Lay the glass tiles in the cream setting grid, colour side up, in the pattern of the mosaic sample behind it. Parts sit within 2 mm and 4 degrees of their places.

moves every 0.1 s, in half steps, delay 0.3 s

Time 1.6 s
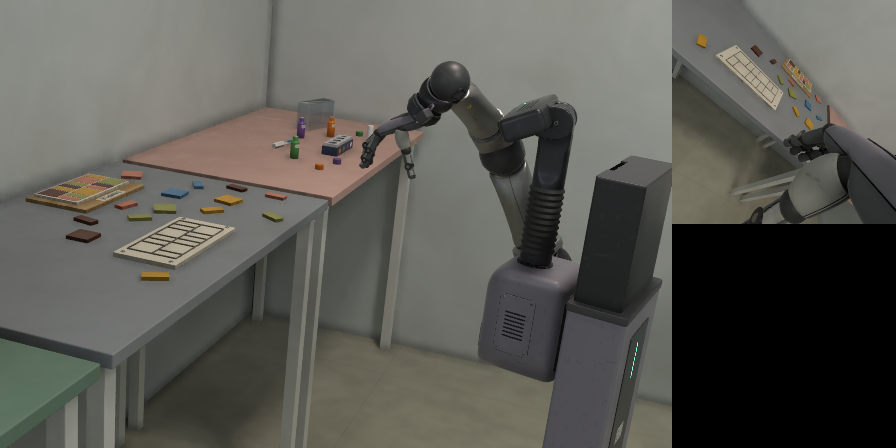C518 R531606657500600500415500552081t513490603i518589604m503590605r489590602e590602696

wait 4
Re499490509
hold
Re498480518
Re498480518
R500500500e497476520
Re497476520
Re497474520
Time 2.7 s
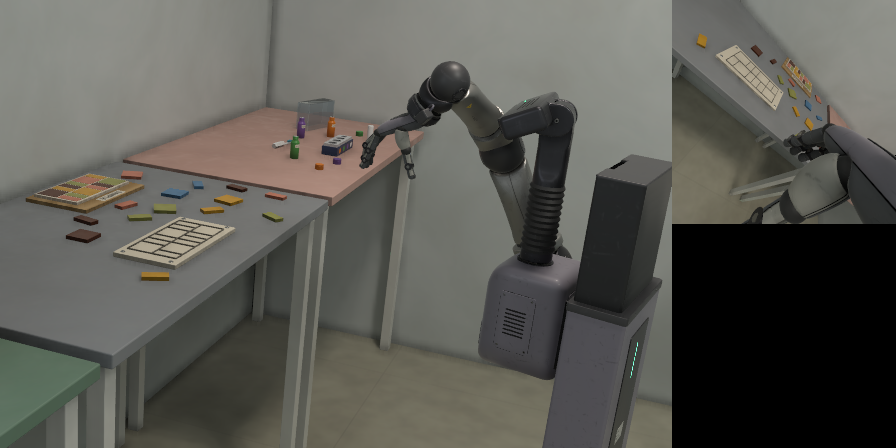C518 R531606657500600500415500552081t513490603i518589604m503590605r489590602e590600697

Re496470521
Re496468521
Re495464523
Re495462523
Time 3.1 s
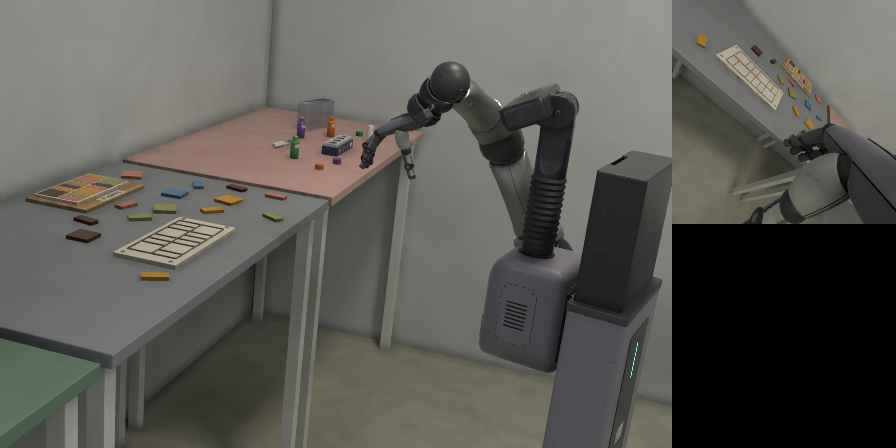C518 R531606657500600500415500552081t513490603i518589604m503590605r489590602e590597700

Re495460523
Re494460522
Re494458522
Re492456521
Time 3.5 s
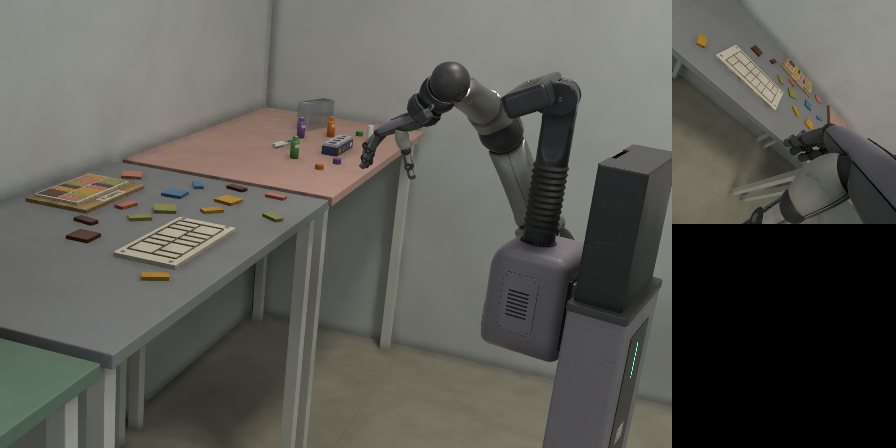C518 R531606657500600500415500552081t513490603i518589604m503590605r489590602e589591704

Re493454519
Re493454519
Re491454518
Re490454517
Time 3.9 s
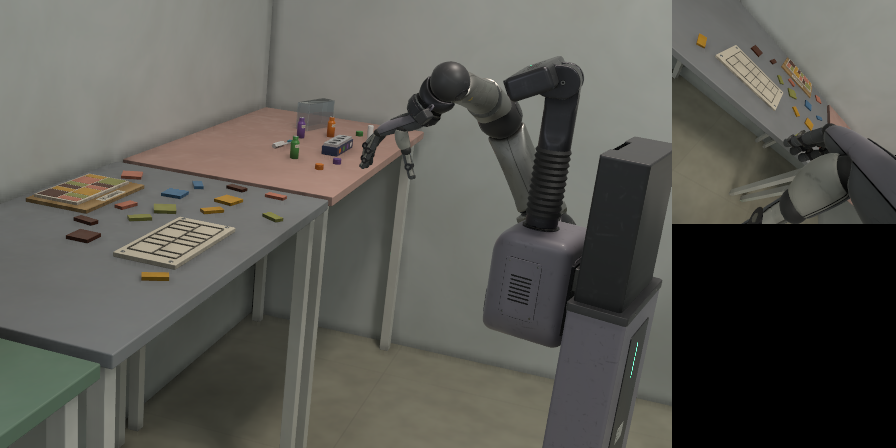C518 R531606657500600500415500552081t513490603i518589604m503590605r489590602e588584708

Re491452515
Re490452513
Re490452513
Re489452510
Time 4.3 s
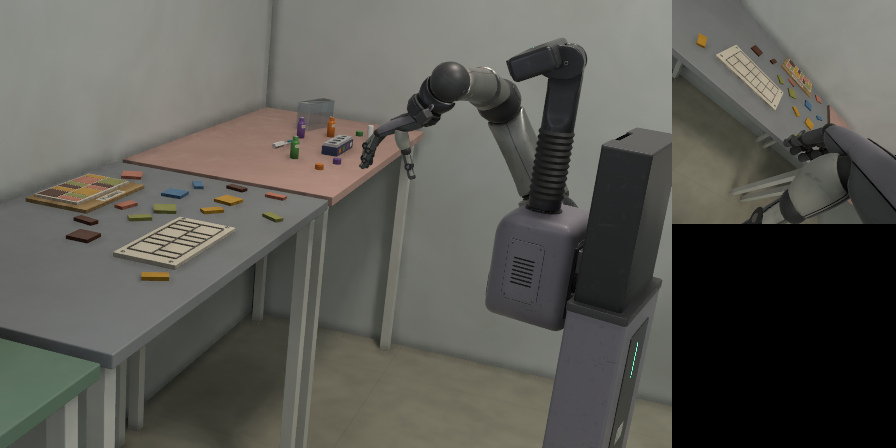C518 R531606657500600500415500552081t513490603i518589604m503590605r489590602e587577711

Re489452510
Re488452509
Re489452507
Re487454506
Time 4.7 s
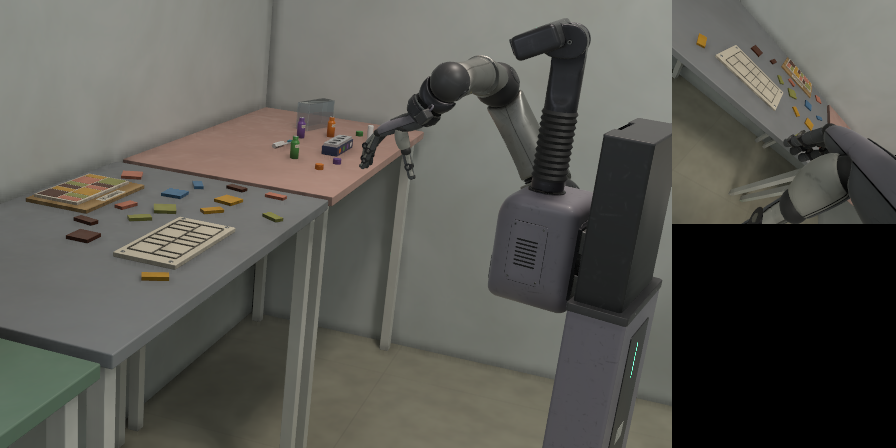C518 R531606657500600500415500552081t513490603i518589604m503590605r489590602e586569713

Re488454504
Re486454503
R498500499e487454502
Re486454501
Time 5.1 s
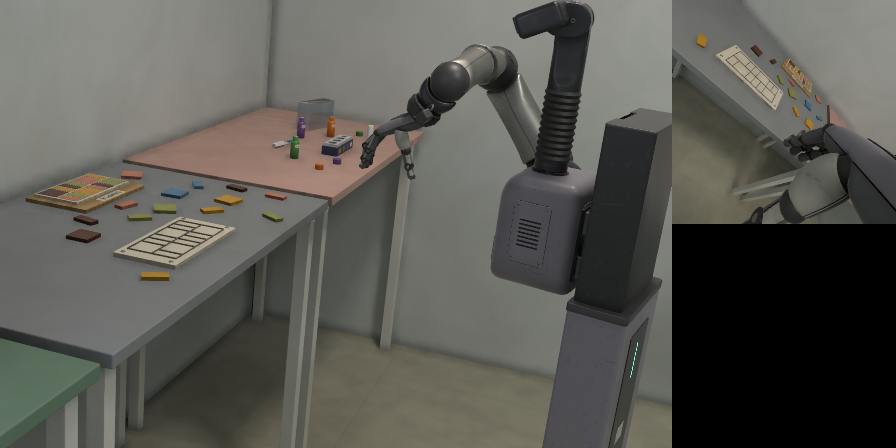C518 R531606657500600500415500552081t513490603i518589604m503590605r489590602e584562714

Re486454501
Re484454499
Re485454498
Re485456498
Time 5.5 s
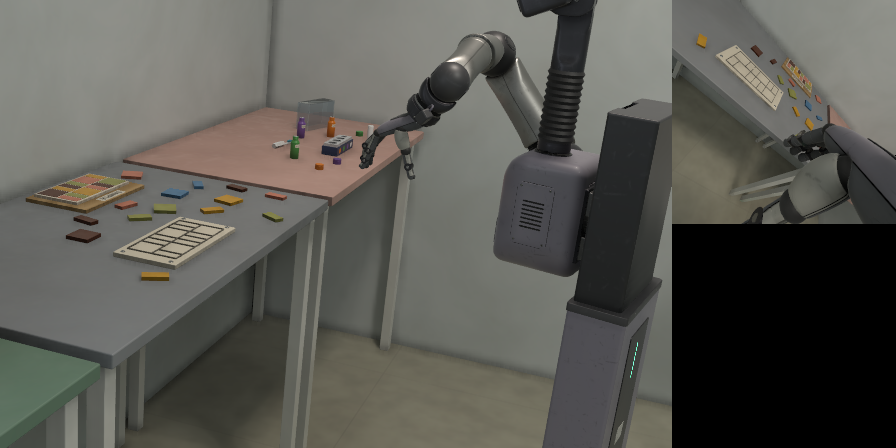C518 R531606657500600500415500552081t513490603i518589604m503590605r489590602e582554714

Re484458495
Re484458495
Re484458495
Re483458494
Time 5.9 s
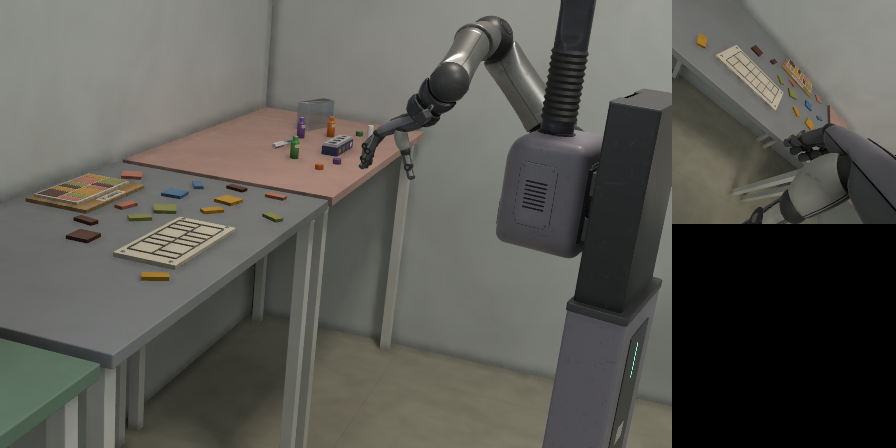C518 R531606657500600500415500552081t513490603i518589604m503590605r489590602e579547714

Re482458491
Re482458491
Re483458490
Re483462490
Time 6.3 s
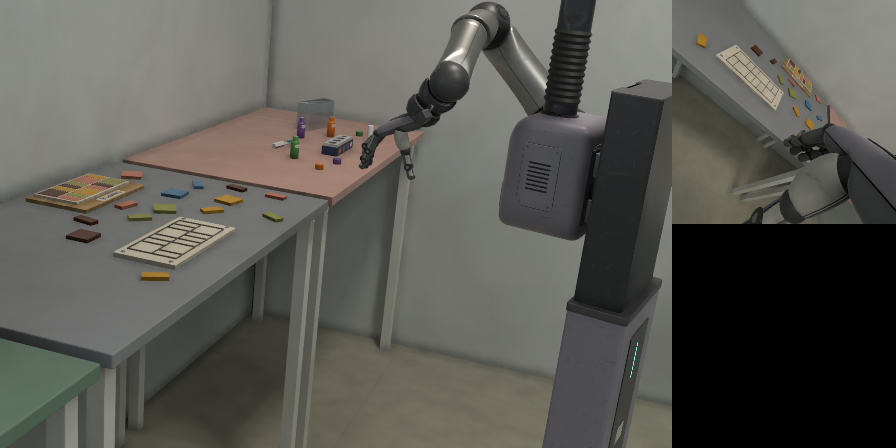C518 R531606657500600500415500552081t513490603i518589604m503590605r489590602e577540713

Re485468491
R502498501e486472492
Re488476493
Re490478494
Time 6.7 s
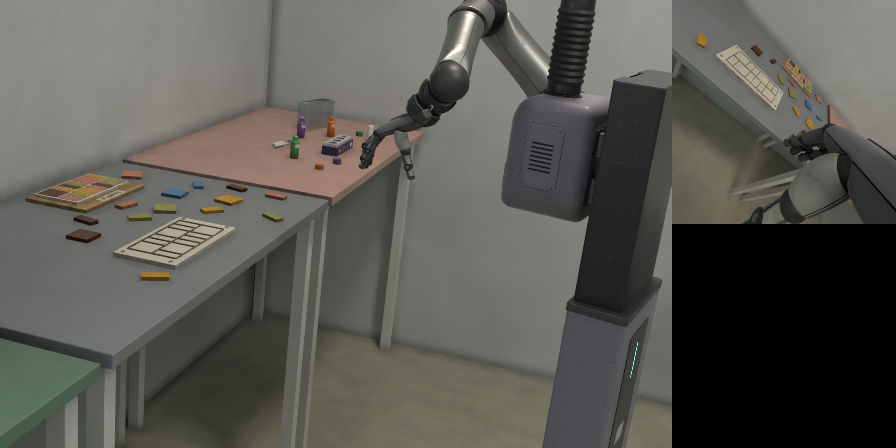C518 R531606657500600500415500552081t513490603i518589604m503590605r489590602e574534712

Re490480494
R501498498
Re493486493
hold
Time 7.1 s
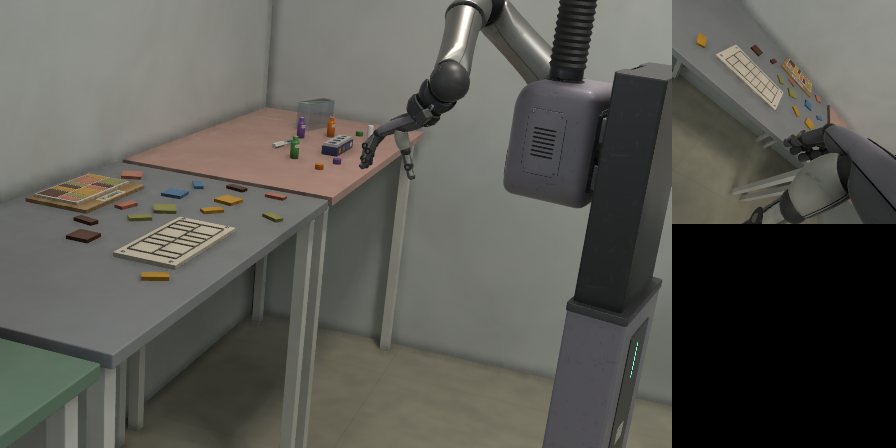C518 R531606657500600500415500552081t513490603i518589604m503590605r489590602e572530711

Re494488494
R500498500
hold
hold
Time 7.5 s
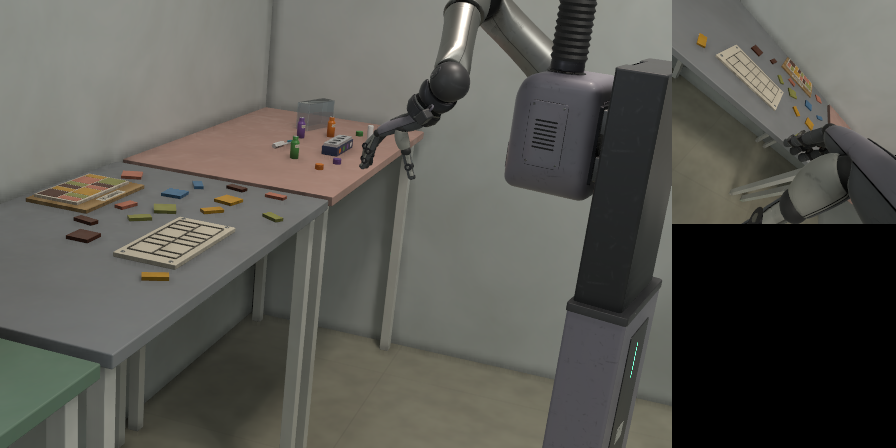C518 R531606657500600500415500552081t513490603i518589604m503590605r489590602e570527710

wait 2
Ri499500500m500496500r500499500
Ri498500500m500476497r500485501
Ri496500500m501455480r501459492
Ri496500500m502456466r502448467
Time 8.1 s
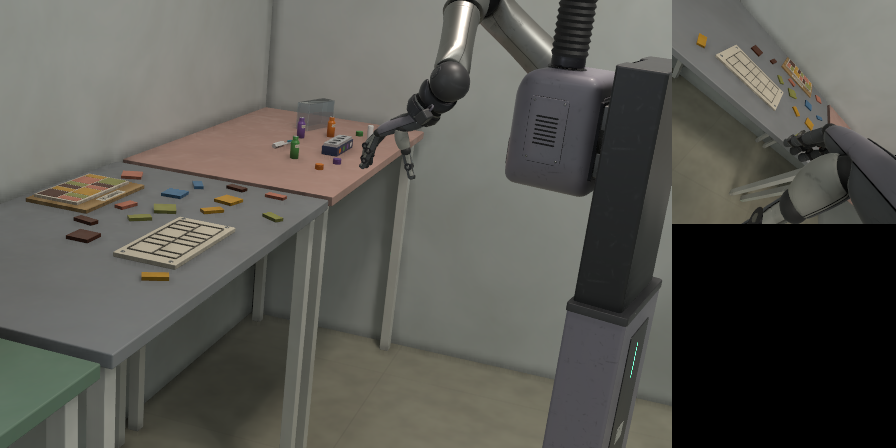C518 R531606657500600500415500552081t513490603i518589604m503590605r489590602e570526709

Rm501474463r502463457
Rm501491476r502485467
hold
Rr500499494
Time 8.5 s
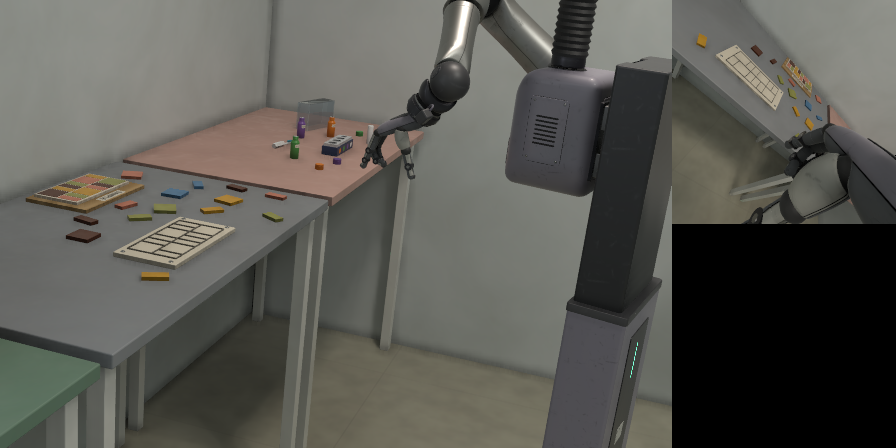C518 R531606657500600500415500552065t513490603i514589604m504546587r490548592e570526709

Rr500500496
Rr500501497 B504500505
B512501515
B522503528
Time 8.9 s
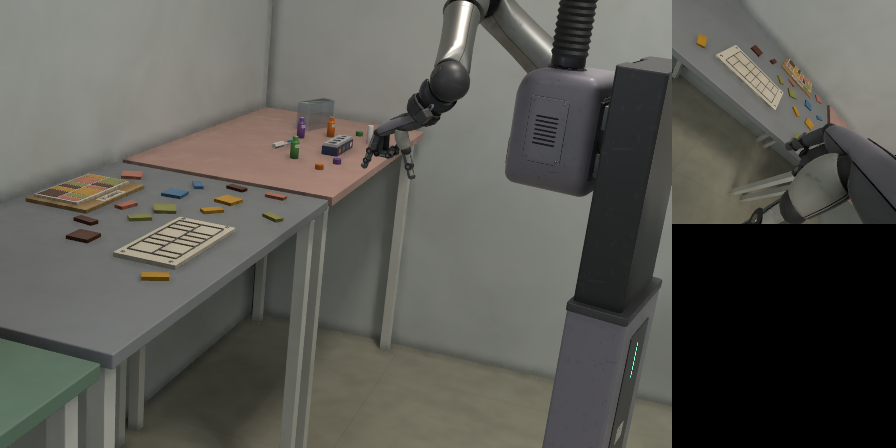C518 R531606657500600500415500552060t513489603i513588604m505537563r492533559e570526709

B531505540
B540506551
B547507561
B553508568
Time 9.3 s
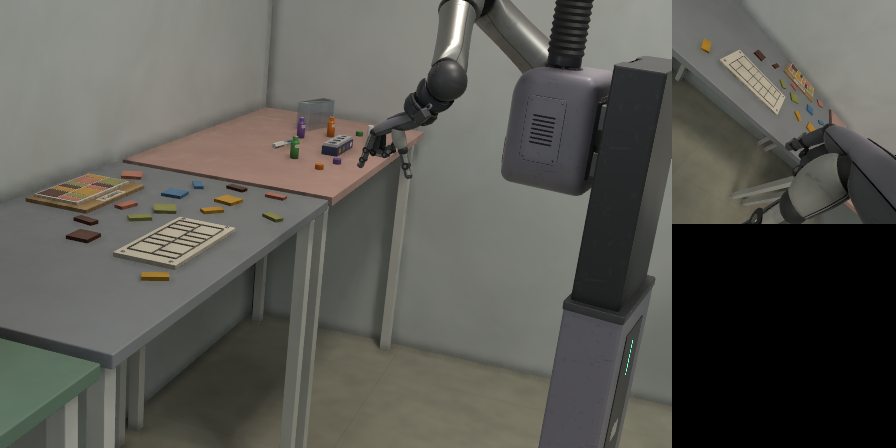C518 R528605655500600500413500549060t513489603i513588604m505537563r492534556e564526709

B557510574
B560511579
B562511581
B563511581
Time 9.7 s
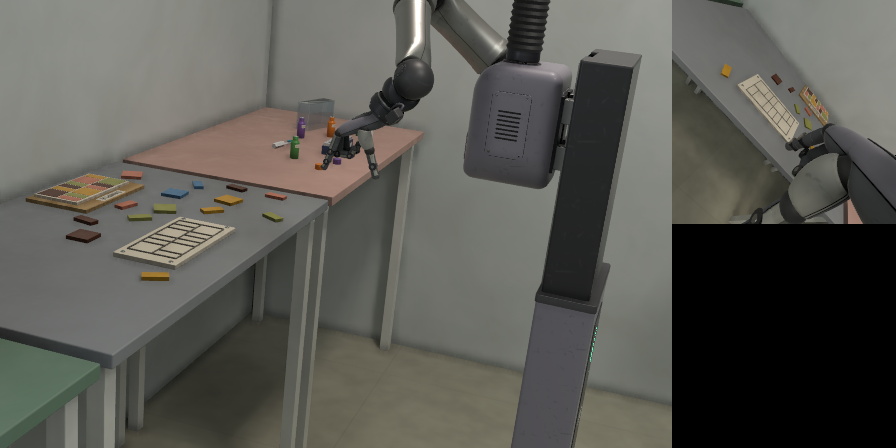C518 R511606647500600500406500533060t513489603i513588604m505537563r492534556e538526706

B561511579
B558510576
B554509571
B548508563
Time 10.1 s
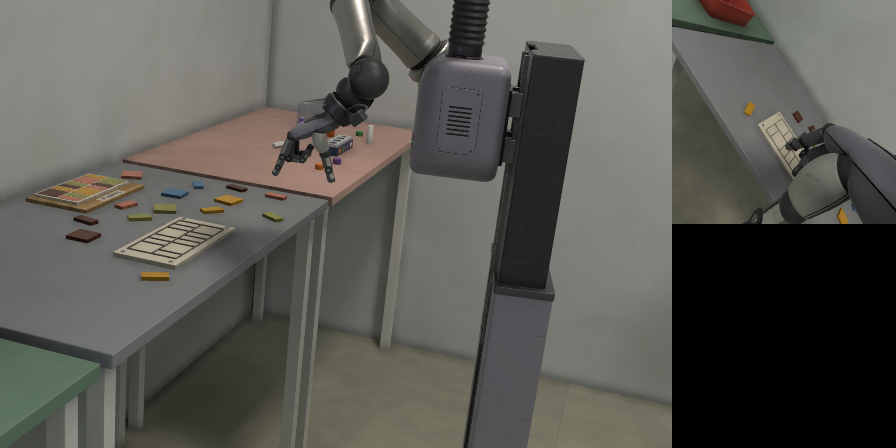C518 R490606632500600500401500511060t513489603i513588604m505537563r492534556e504526695

B541506554
B533505543
B525503532
B515502520
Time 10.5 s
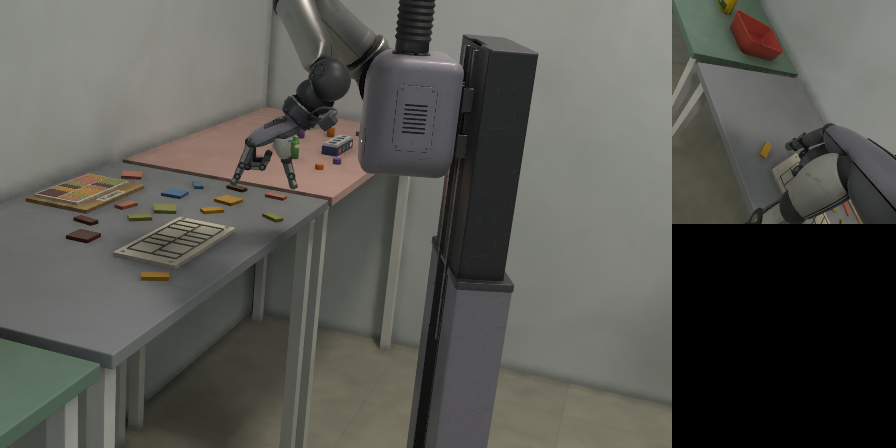C518 R475606613500600500400500490060t513489603i513588604m505537563r492534556e476526679

hold
hold
R504498505t500501500i500499500 B500500500
R494504517500508500500t500509501i500495501
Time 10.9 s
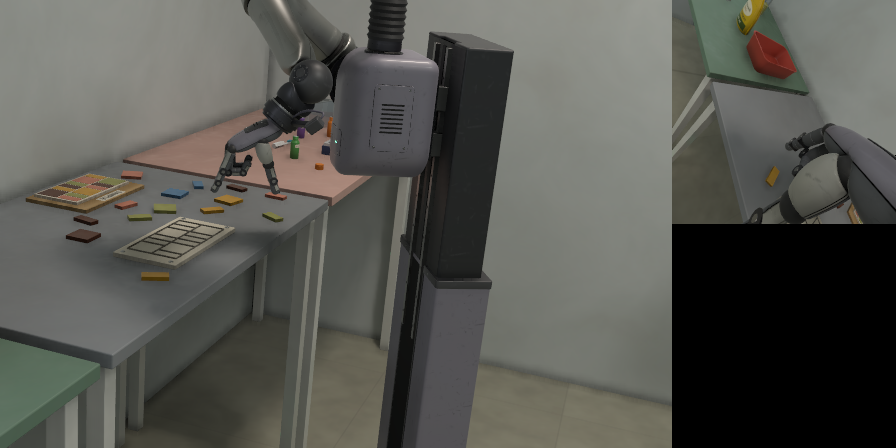C518 R470606604500600500402500480060t513489603i513588604m505537563r492534556e464526669

R481514535500516500500i500495501
R470524561500526500500t500508501i500497500
R462530585500530500500i500500499
R456534602500534500500i500502498
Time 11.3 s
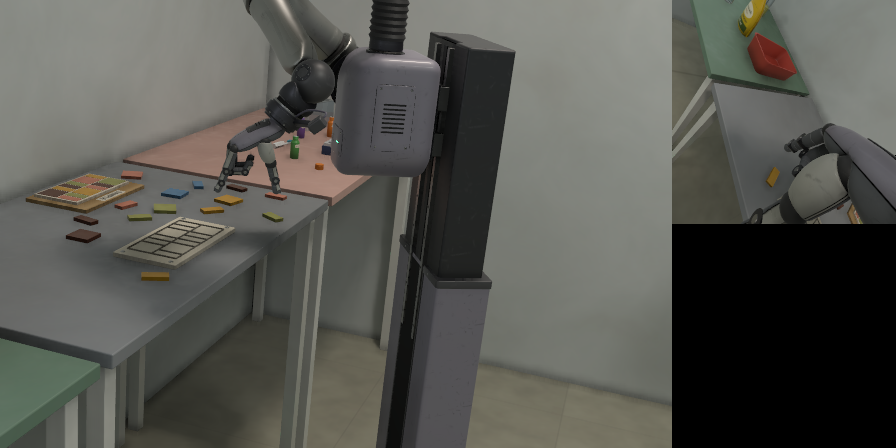C518 R471606604500600500402500481055t513492604i513584606m505537563r492534556e463526669

R450538615500532500500
R447540620500532500500
R446540622502528501500t500503500i499500500
R449538621502526501500t500500499
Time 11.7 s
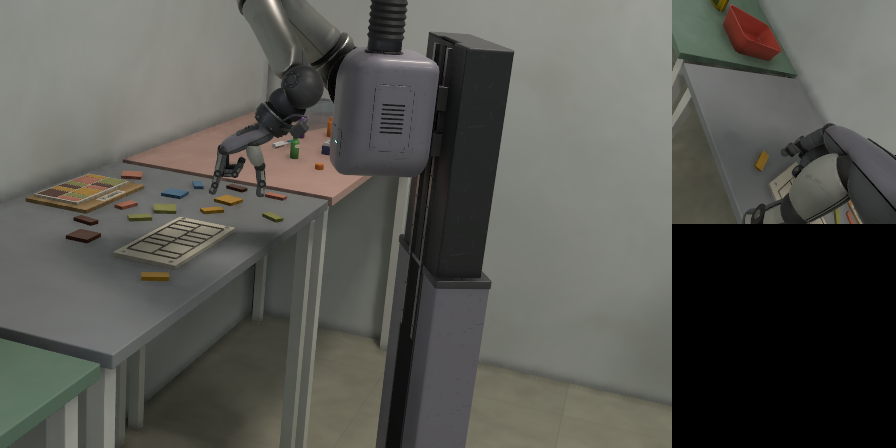C518 R465610616500600500400500496045t513500605i513578607m505537563r492534556e461526675

R447538620502522501500t500499500
R447538617500520500500i500499500
R441540614500516500500
R435540610
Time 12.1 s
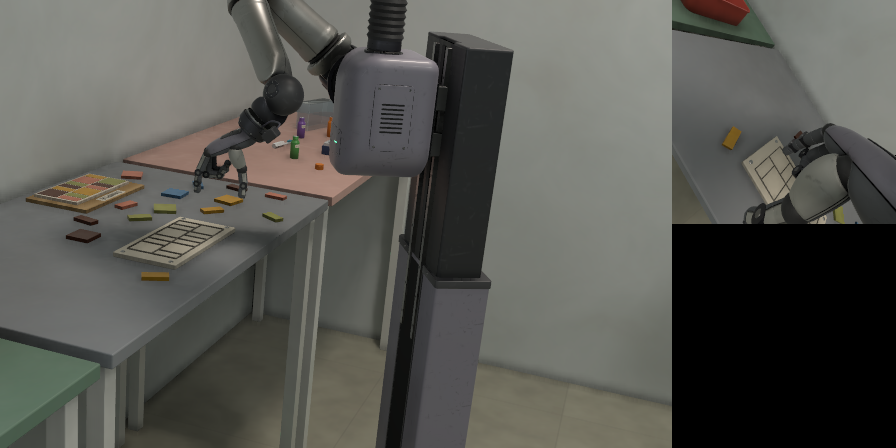C518 R456617635500600500401500512044t513502605i512580606m505537563r492534556e457526687

R427538608502508501500
R426538609502502501500e508528613
R429538616e517530621
R440540625502494501500
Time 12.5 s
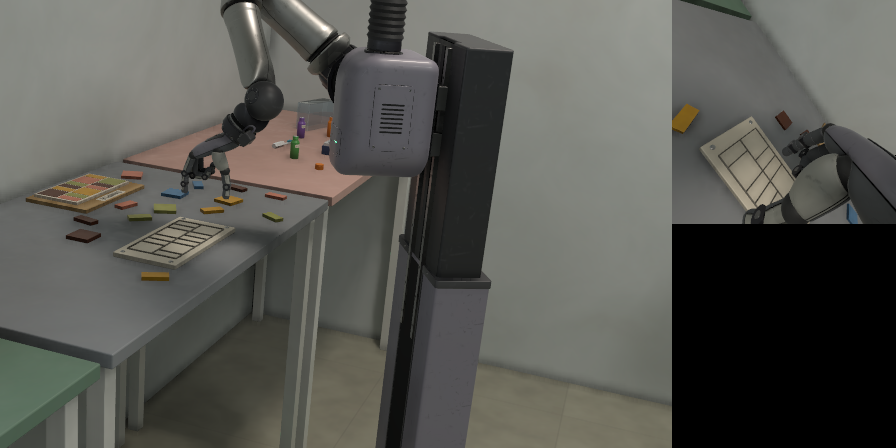C518 R447623654500600499402500521046t513500605i512578606m505537563r492534556e455528702

R452538632502490501500
R467538634502486501500
R475538632500484500500
R474540627500480500500e577528604
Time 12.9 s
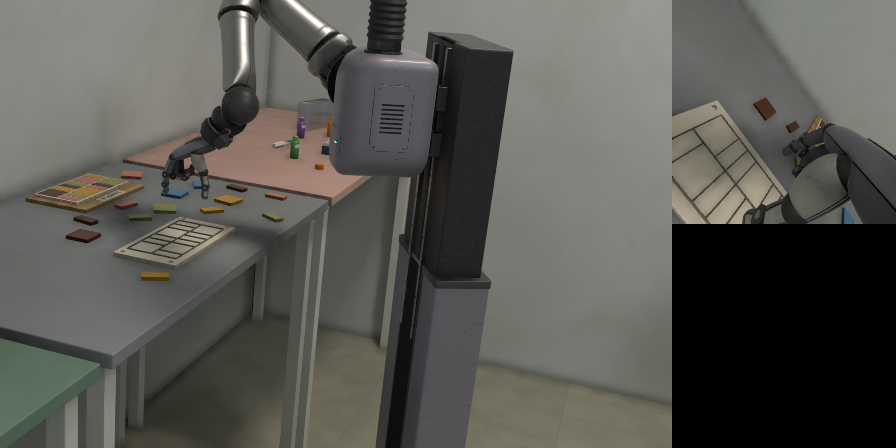C518 R435629672500600500402500522046t513500605i512579606m505537563r492534556e458533721

R464540623500476500500e572524582
R456540621503472499500e561520561
R451540618503470499500
R454540610503468499500
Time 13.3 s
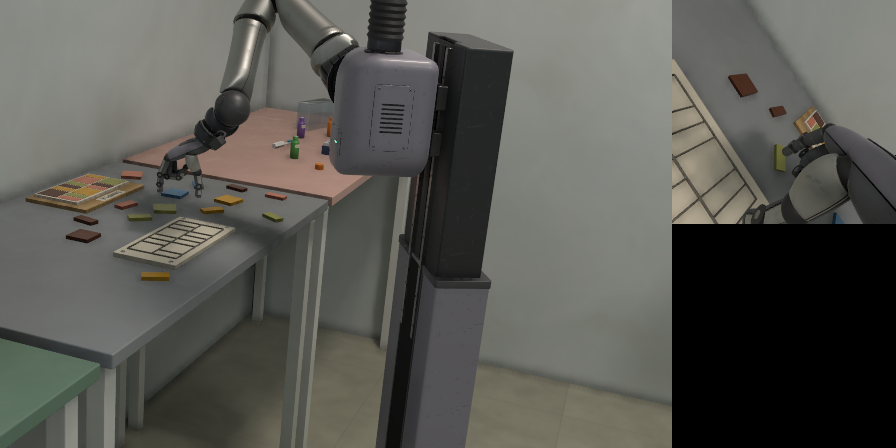C518 R429635693500600499401500513046t513500605i512579606m505537563r492534556e469537740

R460538595500468500500
R473534570500468500500
R484526544500472500500
R493516524502480501500
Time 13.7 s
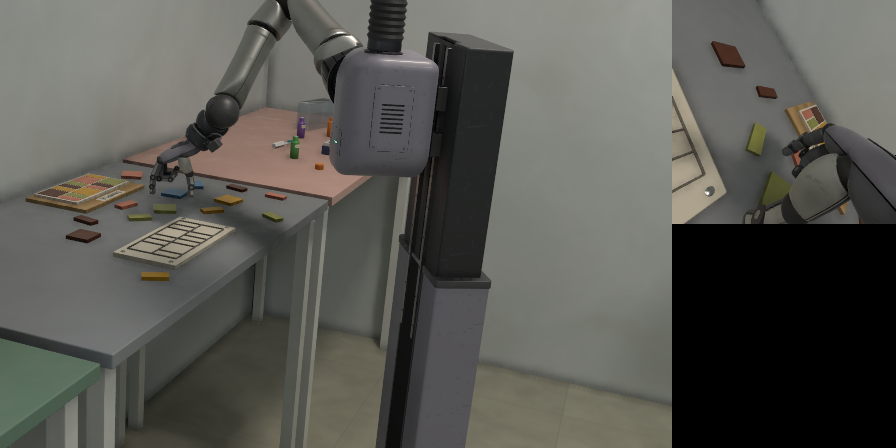C518 R422642712500600500400500497046t513500605i512579606m505537563r492534556e477540749

hold
R499502502
hold
hold
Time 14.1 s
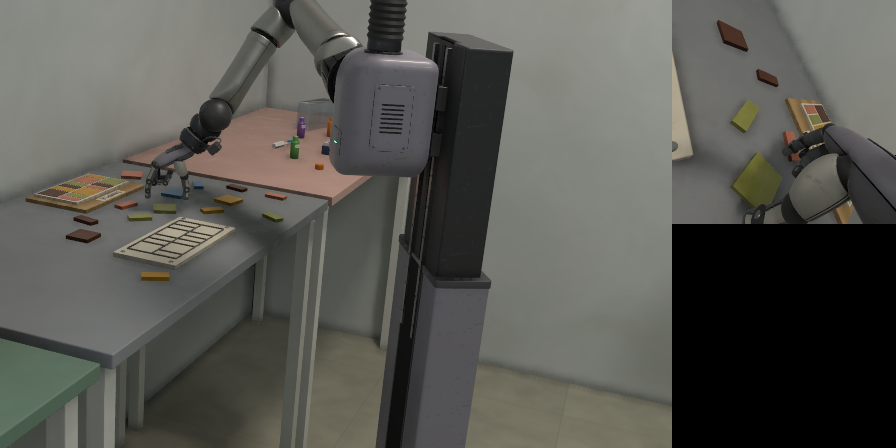C518 R418647722500600500402500481046t513500605i512579606m505537563r492534556e479544752

hold
hold
R500498496
hold
R500498496
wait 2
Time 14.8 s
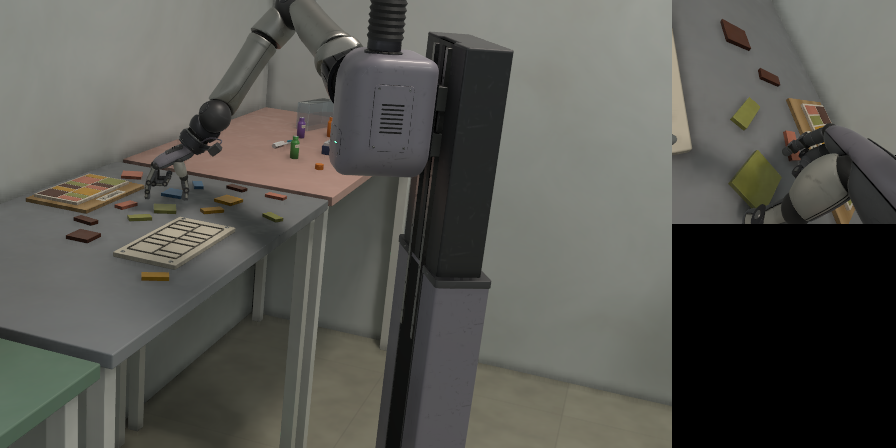C518 R418647722500600500402500480046t513500605i512579606m505537563r492534556e479544752

R499512497t500502500i500498500
R498526499t500509501i501491501m500500499r500500499
R498532499t500502500i500499500m500500499
R499530502t500511500i500490500m500500499
R500522500t500497499i500503499m500500501
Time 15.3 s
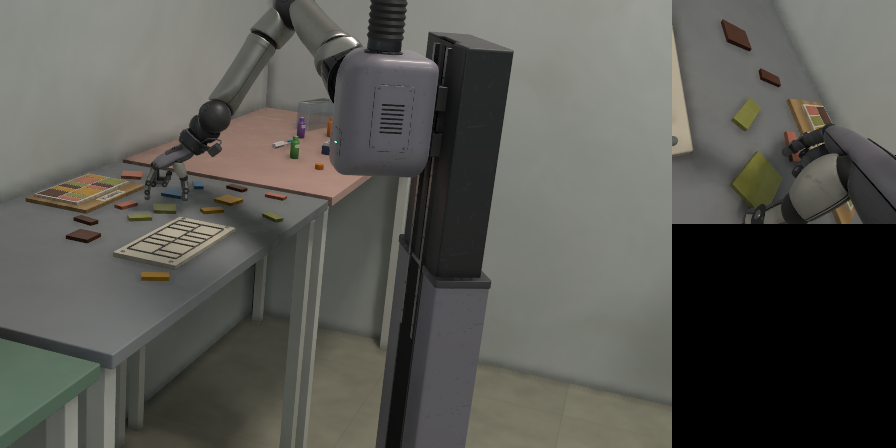C518 R418648722500600500402500480044t513501605i512577606m505537563r492534556e479545752

R501516498t500508500i500492500m500500499
Rt500494499i500506499m500500501r500500501
R501504498
Rt500494499i500507499
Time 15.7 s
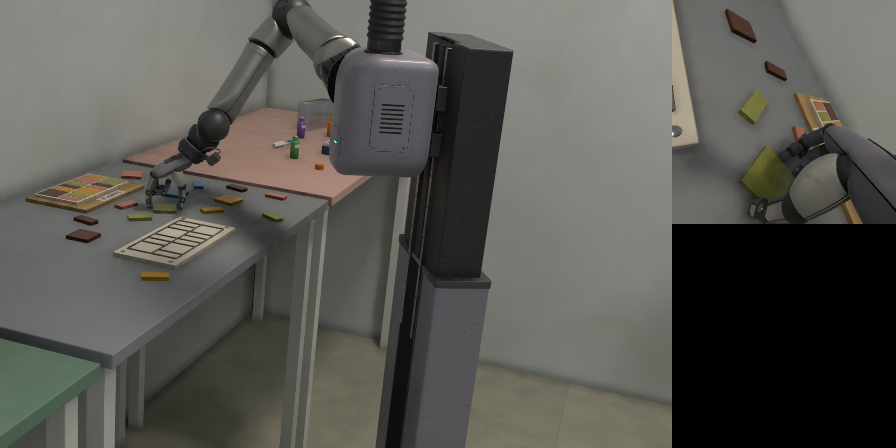C518 R418653722500600500402500480035t513506605i513572606m505537562r492534555e478549754

Rt500494500
Ri500501500
Rt500495500
Rt500504500i500493500
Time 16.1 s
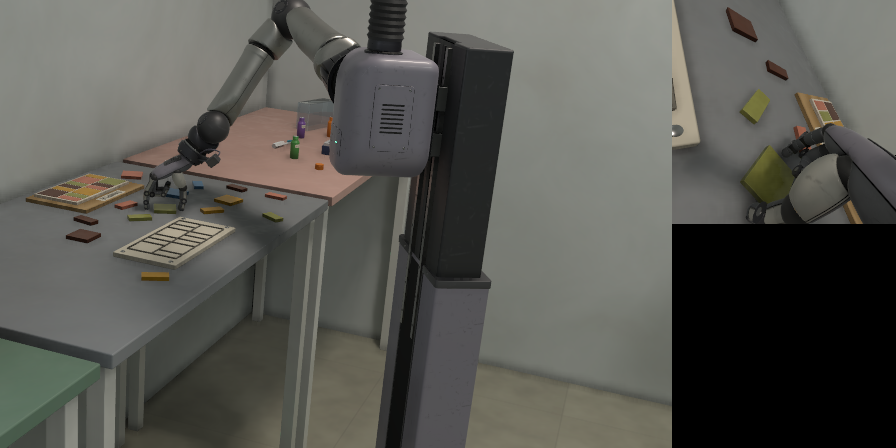C518 R418653722500600500402500480040t513504604i512577605m505537563r492534556e478550754

R503498499498500499500t500504500
Ri500493500
Rt500505500i500493500
Ri500494500
Rt500504500i500494500
Rt500503500i500495500
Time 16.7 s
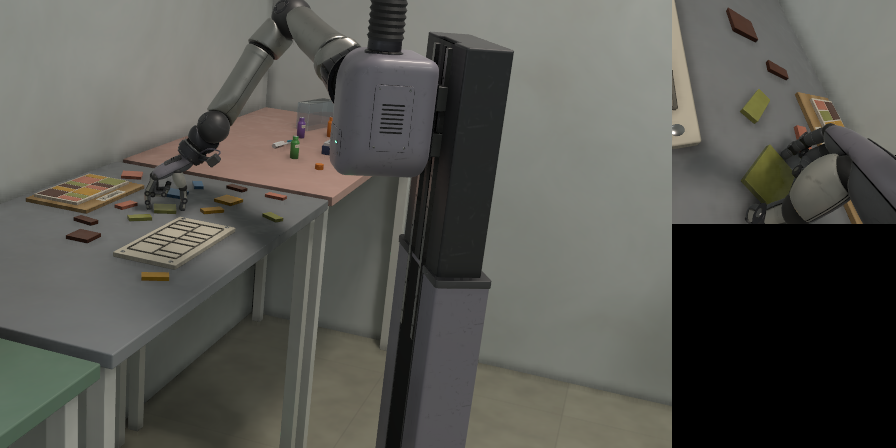C518 R418653722500600499402500480038t513504604i512572605m505537563r492534556e478550754

Rt500504500i500495500
Rt500502500i501498500
Rt500507500i501493500m500500498r500500498
Rt501512499i502488499m500500497
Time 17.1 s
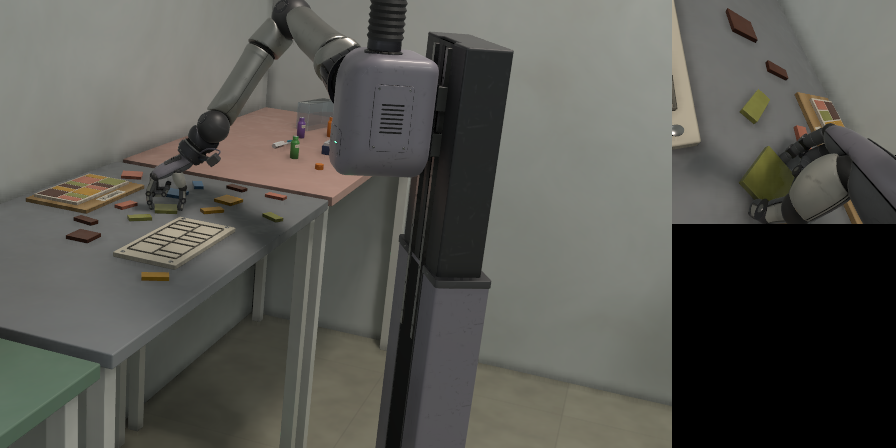C518 R418653722500600499402500480031t512508604i512566605m505537563r492534556e478550754

Rt501513499i501487498r500500497
R499488497503502499500t501514499i501485498m500500497
R496468495503504499500r500500498
R484450483503508502500m500500497r500500498
R469444462503514502500t501514498r500500498
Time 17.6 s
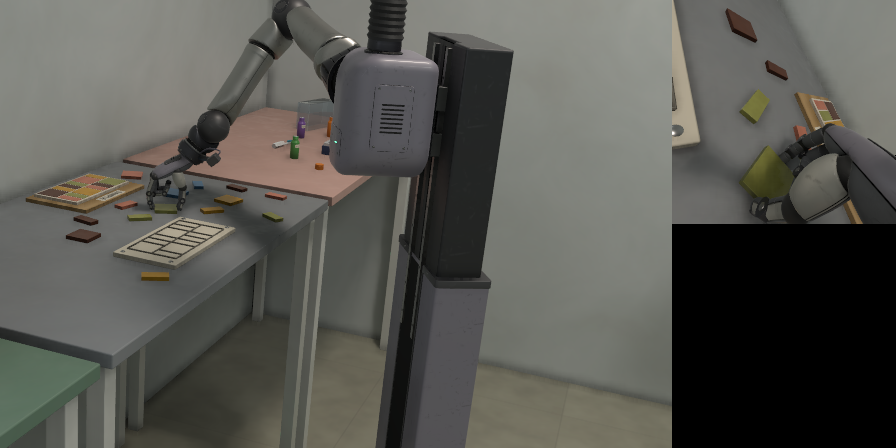C518 R418653722500600499402500480029t513510605i513566605m505537560r492534554e478550754

R455452432505520503500e447458441
R448466402505522503500m500500498r500500498e424472425
R451480378505524503500e413486412
R459490364505522503500e410494398
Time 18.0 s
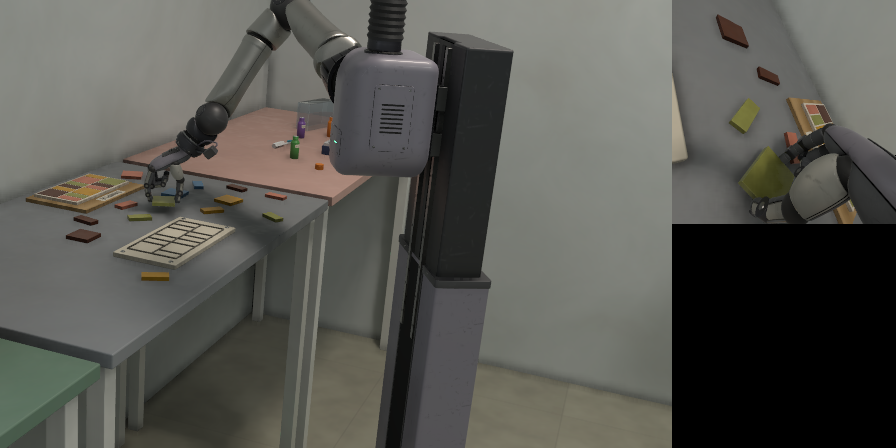C518 R416647721500600501401500483029t513509605i512565605m505537557r492534551e476544750

R473496357505524503500m500500498r500501498e414500388
R490498353505522503500
R506500353505522503500
R522500354504522505500m500501499r499501499
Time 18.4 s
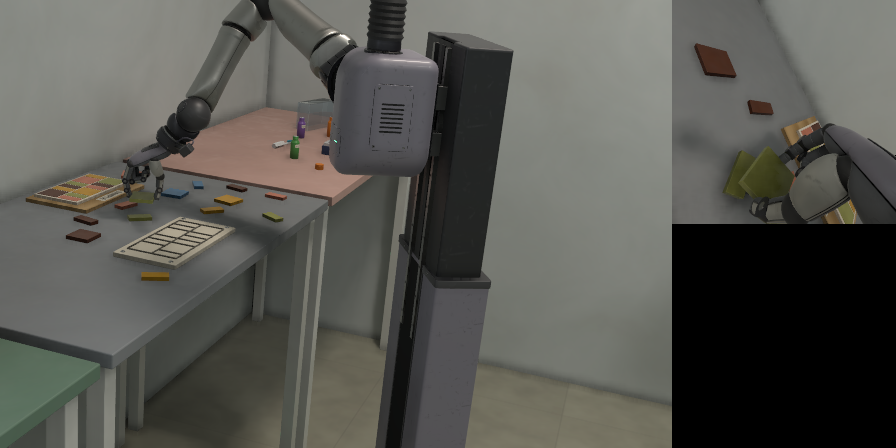C518 R407643704498600504400499496029t513510604i512565605m505537555r492534549e463540737

R537500356502524504500
R551500360502524504500
R562500372505524503500
R567502391505522503500e483520393
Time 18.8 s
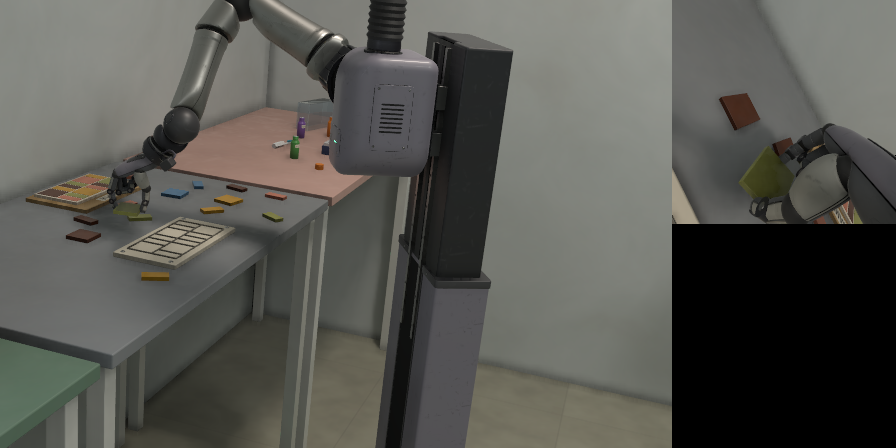C518 R406643681497600507400497509029t513510604i512565605m505537553r492535547e451540717

R561504420505520503500
R545506453503520502500
R530506478503516502500
hold
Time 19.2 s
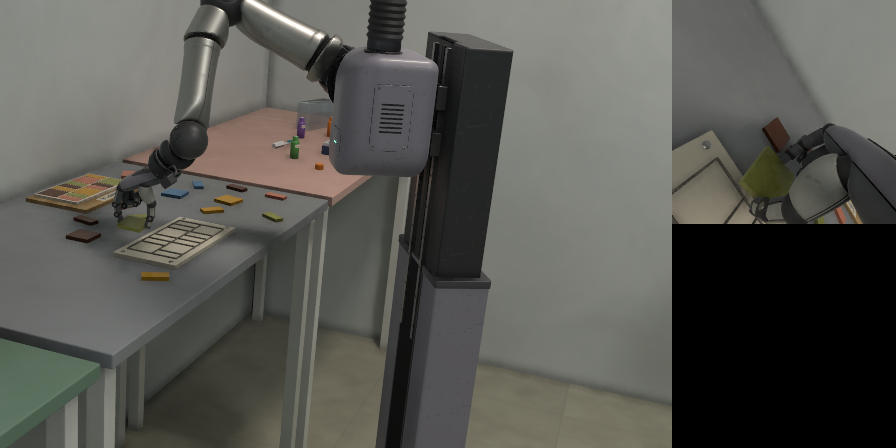C518 R415643660497599510403494522029t513510604i512565605m505538553r491536547e447542697

hold
hold
hold
hold
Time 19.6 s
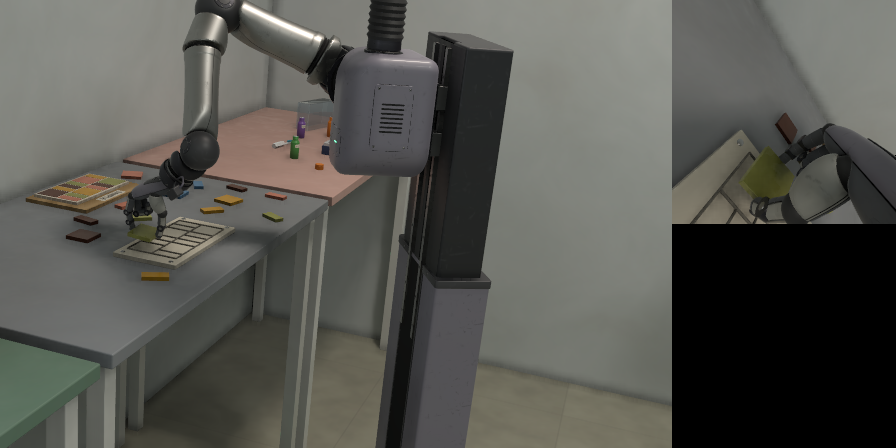C518 R421645655496599512405493531029t513510604i512565605m505538553r491536547e446545690

hold
R502498501
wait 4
R503512499502498501500
R503524499501498503500
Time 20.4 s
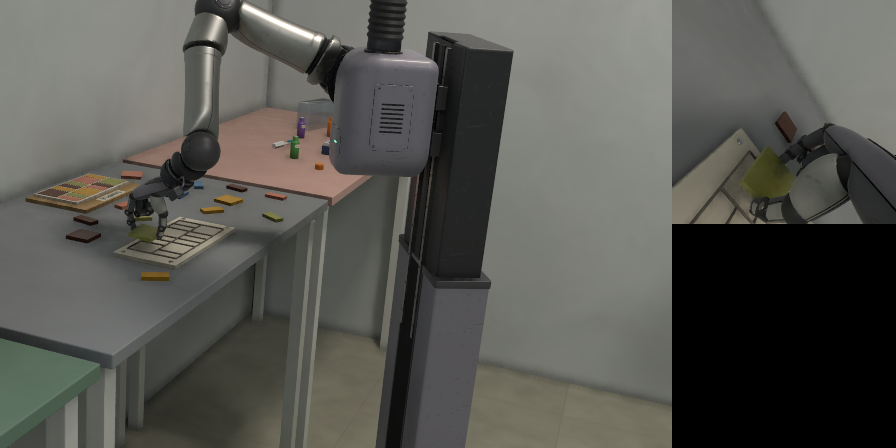C518 R421645655496599513405493531029t513510604i512565605m505538553r491536547e446545690

R504530498
R504526498501498503500
R505516496
R507506493t499514498r500501500
hold
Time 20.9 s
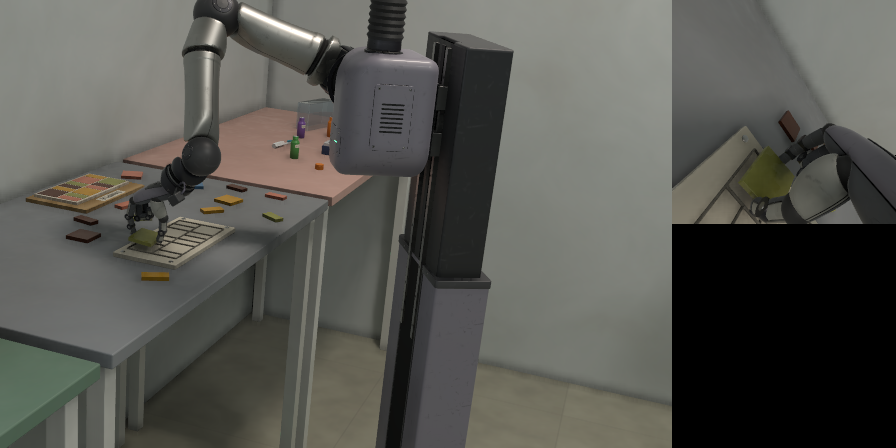C518 R421647655495599513405492531029t513510604i512565605m505538553r491536547e445547689

hold
hold
hold
Rt500506500i501492499
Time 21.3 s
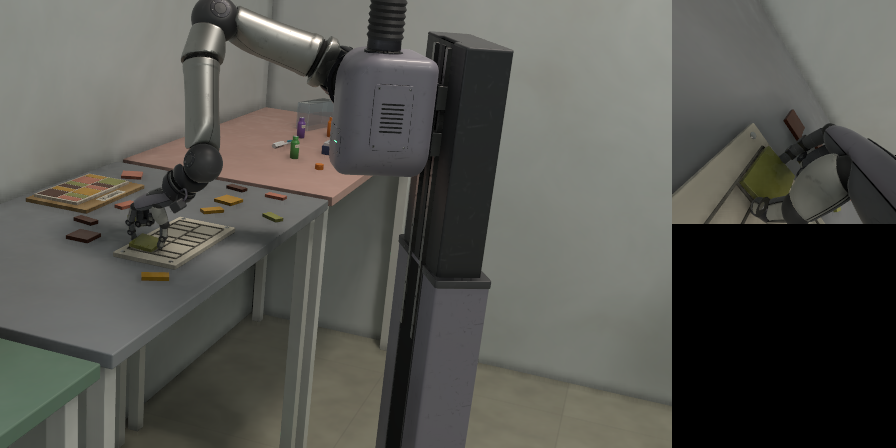C518 R421649654495599513405491530029t512510604i512566606m505538553r491536547e445548687

R505500496499500497500t500499500i500499500
Rt500498500i500501500
R504500498499500497500t500497500i500502500
Rt500496500i500502500
R500496500t501491500i501508500m500499502r500499502
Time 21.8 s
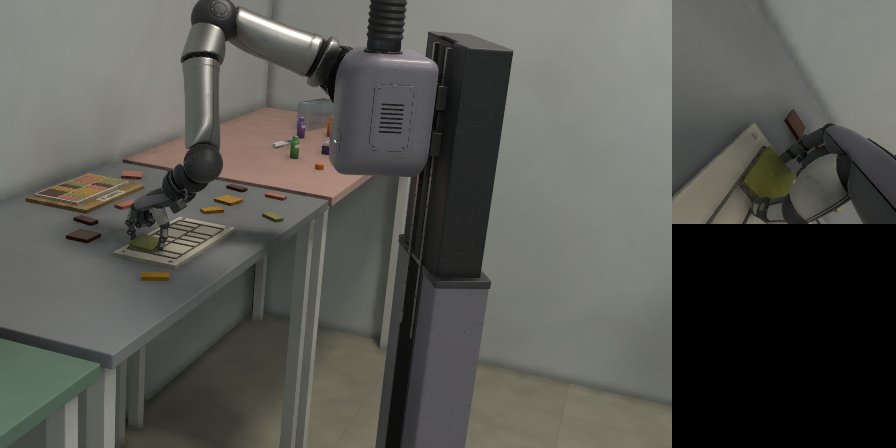C518 R422649654495599513405492530030t512510604i511568606m505538553r491537547e445548687

R498486503t501487500i502512500m500499505r500499504
R490474508498502499500i501508500m500499506r500499504
R474468526496506500500t500498500i500502500m500499506r500499505
R453468546494510499500i500499500m500500504
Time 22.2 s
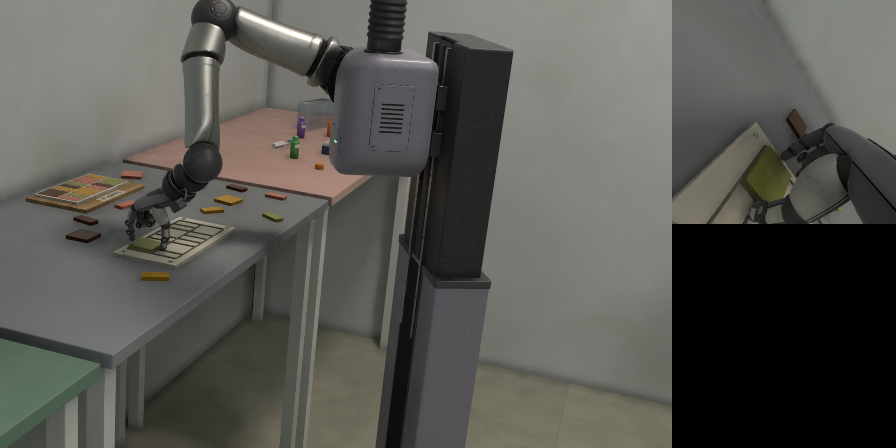C518 R422649654496599513405493530039t512504604i512574606m505537554r491536548e445548687

R429476569494512499500t500503500m500500503r501499503
R413482585494512499500r501499502
R401490596492514498500
R396494600491514499500r500500501
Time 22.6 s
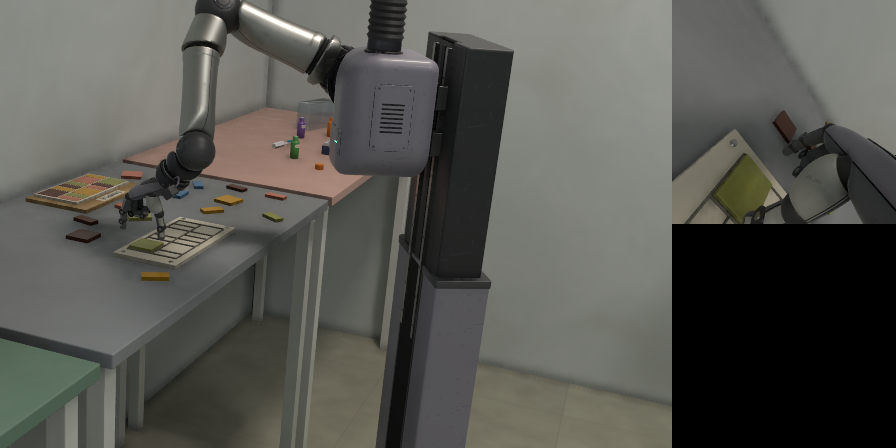C518 R417645658497599511406494533046t512499604i512579606m505536561r491535554e445545692

R395498602491514499500e504518573
R399502600493512500500e503524563
R407510593493512500500
R419518579493512500500
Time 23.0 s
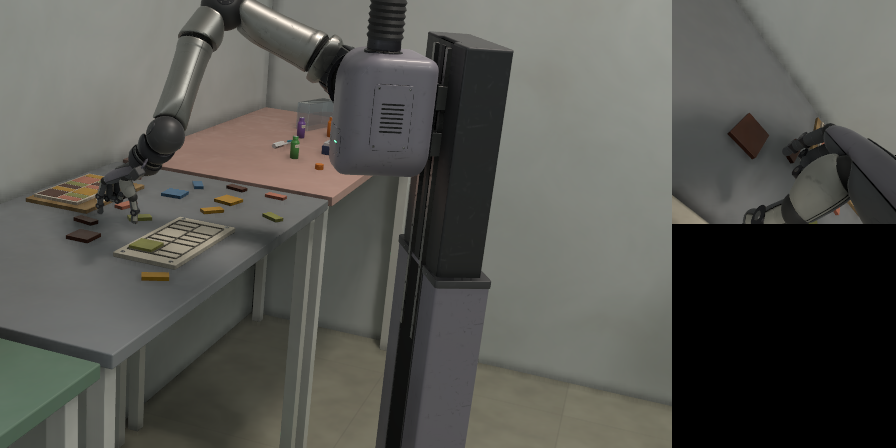C518 R401644673499600506409497540045t512500604i512579606m505536562r492534555e446544704

R441528558494512499500
R464532536496510500500
R482524517
hold
